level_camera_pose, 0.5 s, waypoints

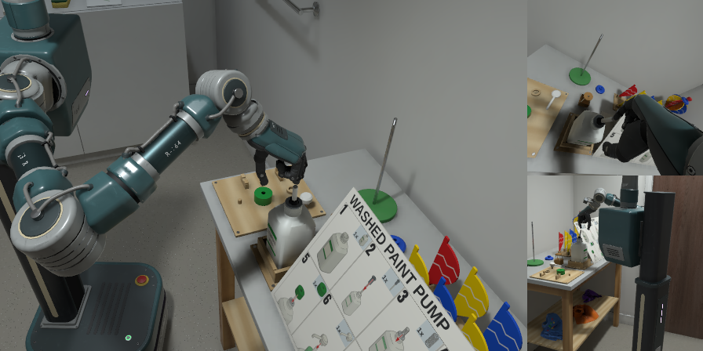R 52 568 677, 0 100 -1, 100 0 8, 29, tips 15 17 125, 15 77 125, 6 43 74, -10 41 66, -22 39 59. Base. Camera 816, 2 64 77, 100 -4 0
R513642419500600499600500508029t500500500i500500500m500500500r500500500l500500500 B500500500

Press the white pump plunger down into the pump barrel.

R513643419500600500600500508029 B499500500
